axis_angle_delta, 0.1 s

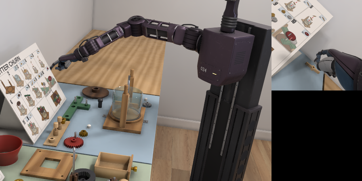R 547 -557 105, 23 -17 -96, 74 -61 28, 0, tips 27 66 79, 24 93 102, 4 34 54, -8 32 49, -19 32 46. Base. Camera 1297 896 710, -60 -70 -38, -78 61 10

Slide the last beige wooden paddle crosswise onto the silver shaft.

position: 0.4 -3.8 -3.7; rotation: -0.49 -0.35 -0.80 3.6; thumb: 0.0 0.0 0.0; index: 0.0 0.0 0.0; middle: 0.0 0.1 0.0; ring: 0.0 0.0 0.1; little: 0.0 0.0 0.0
base: 0.0 0.0 0.0
